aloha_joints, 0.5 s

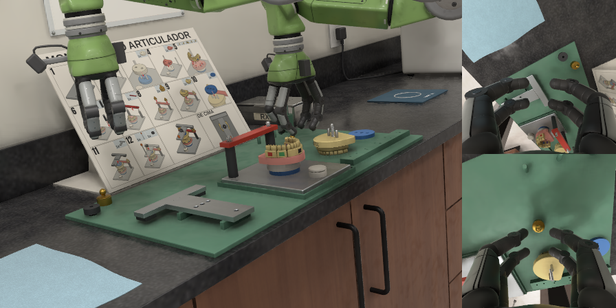R joints -20 11 52 39 136 126 -100, 555 -21 57, 0 0 -100, -24 -97 0, 33, tips 19 -24 147, 18 25 146, -18 25 146, -18 -25 146. L joints 25 21 62 22 131 133 -102, 569 421 148, 0 0 -100, 88 -48 0, 29, tips 18 23 131, 18 -22 130, -18 -22 131, -18 23 131. Torso joints 813. Base. Camera -199 929 327, 68 -68 -25, -72 -68 -13
[0.430, 0.363, 1.085, 0.385, 2.288, 2.322, -1.780, 0.23, 0.018, 0.023, 0.131, 0.018, -0.022, 0.130, -0.018, -0.022, 0.131, -0.018, 0.023, 0.131, -0.357, 0.186, 0.902, 0.674, 2.368, 2.193, -1.749, 0.26, 0.019, -0.024, 0.147, 0.018, 0.025, 0.146, -0.018, 0.025, 0.146, -0.018, -0.025, 0.146, 0.813, 0.000, 0.000, 0.000]

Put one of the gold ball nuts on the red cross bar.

[0.430, 0.363, 1.086, 0.385, 2.288, 2.322, -1.781, 0.23, 0.018, 0.022, 0.130, 0.018, -0.022, 0.131, -0.018, -0.022, 0.131, -0.018, 0.022, 0.131, -0.358, 0.206, 0.813, 0.680, 2.425, 2.096, -1.690, 0.26, 0.019, -0.025, 0.147, 0.018, 0.025, 0.146, -0.018, 0.025, 0.146, -0.018, -0.025, 0.146, 0.813, 0.000, 0.000, 0.000]
